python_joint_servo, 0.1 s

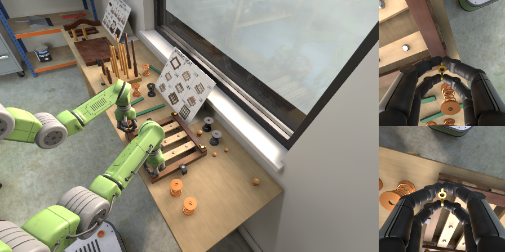R joints -32 11 28 53 143 113 68, 484 48 99, 0 -1 -100, -28 96 -1, 0, tips 18 -5 146, 18 8 146, -18 7 146, -18 -6 146. L joints 18 4 20 72 140 118 100, 482 330 88, 0 0 -100, -93 37 0, 0, tips 18 7 146, 18 -6 146, -18 -6 146, -18 7 146. Torso joints 823. Base. Camera 306 -368 911, 42 51 -75, 83 -54 9
right.servo_j([-0.550, 0.186, 0.496, 0.926, 2.490, 1.968, 1.190])
right.gripper.move(0.000)
right.move_thumb(0.018, -0.005, 0.146)
right.move_index(0.018, 0.008, 0.146)
right.move_middle(-0.018, 0.007, 0.146)
right.move_ring(-0.018, -0.006, 0.146)
left.servo_j([0.316, 0.066, 0.351, 1.265, 2.444, 2.065, 1.746])
left.gripper.move(0.000)
left.move_thumb(0.018, 0.007, 0.146)
left.move_index(0.018, -0.006, 0.146)
left.move_middle(-0.018, -0.006, 0.146)
left.move_ring(-0.018, 0.007, 0.146)
torso.move(0.823)
base.move(0.000, 0.000, 0.000)

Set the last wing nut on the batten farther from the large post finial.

right.servo_j([-0.569, 0.218, 0.453, 0.903, 2.522, 1.910, 1.231])
right.move_thumb(0.018, 0.019, 0.130)
right.move_index(0.018, -0.028, 0.122)
right.move_middle(-0.018, -0.029, 0.121)
right.move_ring(-0.018, 0.030, 0.120)
left.servo_j([0.316, 0.065, 0.352, 1.266, 2.443, 2.067, 1.745])
left.move_thumb(0.018, -0.018, 0.131)
left.move_index(0.018, 0.031, 0.120)
left.move_middle(-0.018, 0.030, 0.119)
left.move_ring(-0.018, -0.029, 0.120)
